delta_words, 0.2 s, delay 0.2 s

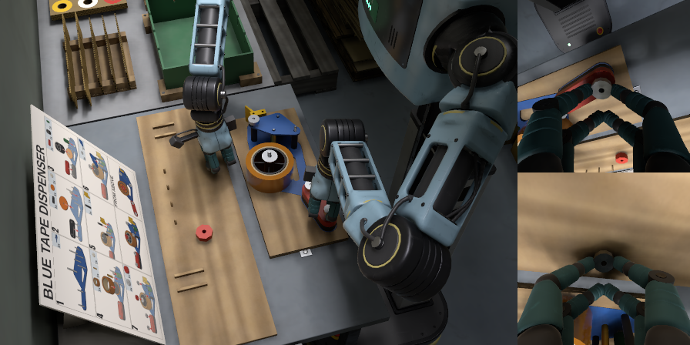R -98 1036 830, 8 100 4, -39 0 92, 18, tips 18 -17 130, 19 18 131, -19 5 126, -19 -6 127. L 118 990 669, -9 100 1, -12 0 -99, 18, tips 18 14 131, 19 -20 132, -19 -6 127, -19 5 127. Base. Camera 1063, -1 79 61, 100 1 0

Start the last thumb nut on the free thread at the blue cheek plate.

R right 6 up 27 away 2 ccw 11 close 15t500516494i500476489m500491495r500511495 L close 15t500482493i500528487m500514492r500486492 B500500500
